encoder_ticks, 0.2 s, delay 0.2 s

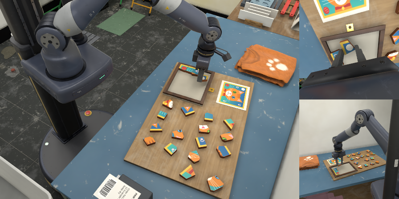R joints -41 58 64 0 58 17, 484 368 64, 0 0 -100, 41 -91 0, 37. Torso joints 536. Base. Camera 844 -360 798, -44 49 -75, 75 67 0
1582,2703,2780,2046,2710,2238,37,536,0,0,2048

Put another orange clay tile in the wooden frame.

1526,2746,2710,2047,2735,2362,34,536,0,0,2048
